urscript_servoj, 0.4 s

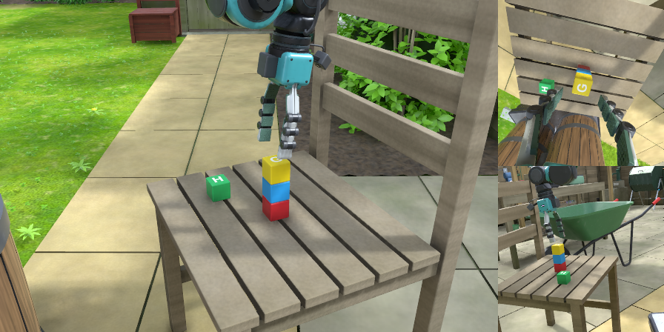R joints -78 59 146 1 99 9, 347 613 588, -6 -15 -99, 93 -36 0, 72. Camera 860 65 920, -65 61 -45, 69 72 -2
servoj([-1.3559, 1.0339, 2.5425, 0.0232, 1.7269, 0.1531])
rq_move(97)

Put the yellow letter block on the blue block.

servoj([-1.3641, 0.8637, 2.5257, 0.0244, 1.7271, 0.1612])
